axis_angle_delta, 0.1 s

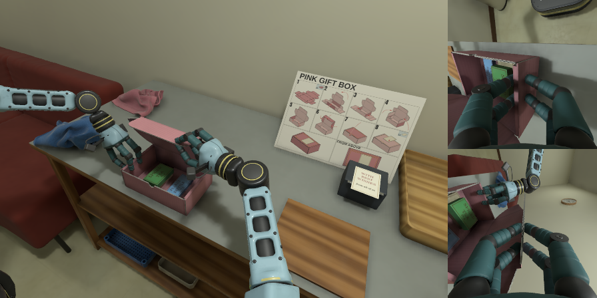R 546 -78 216, 26 96 -7, 10 5 99, 0, tips 19 -5 130, 19 8 130, -19 5 130, -19 -7 131. L 527 117 61, 0 -55 -83, 0 83 -55, 7, tips 19 11 129, 19 -12 130, -19 -12 130, -19 11 130. Base. Camera 126 -387 614, 70 33 -63, 46 -89 5

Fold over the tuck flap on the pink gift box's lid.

right position: 0.0 -0.1 -1.1; rotation: -0.35 -0.94 -0.03 15.0; thumb: 0.0 1.7 -1.0; index: 0.0 -2.8 -1.9; middle: 0.0 -2.7 -1.8; ring: 0.0 3.1 -2.1
left position: 0.0 0.0 0.1; rotation: -0.97 -0.01 -0.26 0.7; gripper: 0.0; thumb: 0.0 -1.6 -0.8; index: 0.0 2.8 -1.6; middle: 0.0 2.8 -1.6; ring: 0.0 -2.9 -1.7
base: 0.0 0.0 0.0
